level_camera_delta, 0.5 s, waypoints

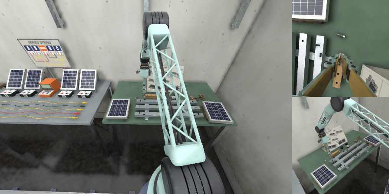R -18 696 938, -2 98 -21, 2 21 98, 12. Base. Camera 1605, 0 64 76, 100 0 0

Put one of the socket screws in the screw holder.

R520491489520494434496 B500500500
